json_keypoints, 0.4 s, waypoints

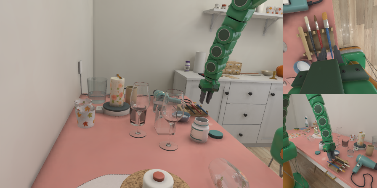R 272 -477 85, -1 -25 -97, -100 0 1, 26. Camera 786 524 413, -15 -95 -28, -99 13 7
{"arm": {"points": [273.0, -446.5, 201.4, 295.2, -476.7, 85.1, 249.6, -476.8, 85.4]}}

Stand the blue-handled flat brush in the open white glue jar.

{"arm": {"points": [271.1, -457.3, 153.1, 293.6, -488.3, 37.1, 248.0, -488.9, 37.4]}}
